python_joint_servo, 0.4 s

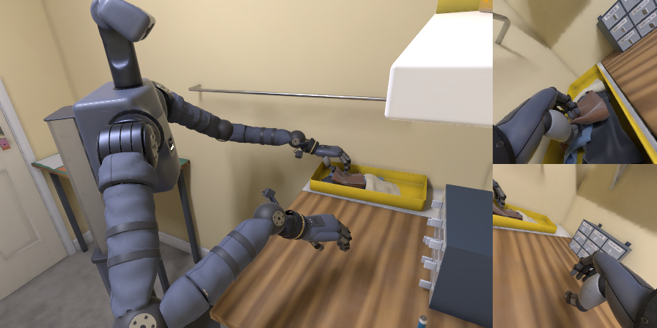R joints -1 50 -16 125 18 -51 47, 505 -256 233, 33 18 -93, 94 -2 34, 32, tips 15 24 124, 21 71 125, 4 71 125, -13 70 121, -27 73 109. L joints 47 29 -52 65 59 -21 -12, 738 161 194, 43 -18 -89, -76 46 -46, 15, tips 15 -32 124, 21 -63 125, 4 -62 125, -13 -61 121, -28 -63 109. Torso joints 808. Base. Camera 240 -817 768, 11 89 -44, 98 -16 -8
right.servo_j([-0.018, 0.865, -0.273, 2.181, 0.312, -0.882, 0.826])
right.gripper.move(0.032)
right.move_thumb(0.015, 0.024, 0.124)
right.move_index(0.021, 0.071, 0.125)
right.move_middle(0.004, 0.071, 0.125)
right.move_ring(-0.013, 0.070, 0.121)
right.move_little(-0.027, 0.073, 0.109)
left.servo_j([0.825, 0.504, -0.907, 1.128, 1.025, -0.373, -0.209])
left.gripper.move(0.015)
left.move_thumb(0.015, -0.032, 0.124)
left.move_index(0.021, -0.063, 0.125)
left.move_middle(0.004, -0.062, 0.125)
left.move_ring(-0.013, -0.061, 0.121)
left.move_little(-0.028, -0.063, 0.109)
torso.move(0.808)
base.move(0.000, 0.000, 0.000)

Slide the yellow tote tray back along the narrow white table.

left.servo_j([0.834, 0.495, -0.909, 1.115, 1.028, -0.375, -0.214])
left.gripper.move(0.028)
left.move_thumb(0.015, -0.025, 0.124)
left.move_index(0.021, -0.068, 0.125)
left.move_middle(0.004, -0.068, 0.125)
left.move_ring(-0.013, -0.069, 0.121)
left.move_little(-0.028, -0.070, 0.109)
